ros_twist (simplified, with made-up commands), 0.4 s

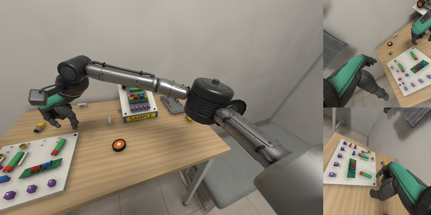R 534 159 971, 1 0 -100, 41 91 0, 27, tips 15 17 125, 15 75 126, 6 44 74, -10 40 66, -22 39 60. L 445 396 1103, 0 0 -100, -100 0 0, 96, tips 15 12 123, 21 -106 124, 4 -106 125, -12 -107 122, -28 -104 102. Base. Head -20 26. Camera 165 -32 1265, 75 -31 -58, -34 -94 6

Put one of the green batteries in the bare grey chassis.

right_twist: {linear: {x: -0.006, y: 0.110, z: -0.093}, angular: {x: 0.00, y: -0.01, z: 0.46}}
right_gripper: {position: 0.018}
right_thumb: {thumb_x: -0.001, thumb_y: 0.017, thumb_z: 0.000}
right_index: {index_x: 0.000, index_y: -0.007, index_z: 0.000}
right_middle: {middle_x: 0.000, middle_y: 0.000, middle_z: 0.000}
right_ring: {ring_x: 0.000, ring_y: 0.000, ring_z: 0.000}
right_little: {little_x: 0.000, little_y: 0.000, little_z: 0.000}
left_twist: {linear: {x: 0.000, y: 0.000, z: 0.000}, angular: {x: 0.00, y: 0.00, z: 0.00}}
left_gripper: {position: 0.096}
left_thumb: {thumb_x: 0.000, thumb_y: 0.000, thumb_z: 0.000}
left_index: {index_x: 0.000, index_y: 0.000, index_z: 0.000}
left_middle: {middle_x: 0.000, middle_y: 0.000, middle_z: 0.000}
left_ring: {ring_x: 0.000, ring_y: 0.000, ring_z: 0.000}
left_little: {little_x: 0.000, little_y: 0.000, little_z: 0.000}
cmd_vel: {linear: {x: 0.000, y: 0.000}, angular: {z: 0.000}}
head: {pan: 0.00, tilt: 0.00}
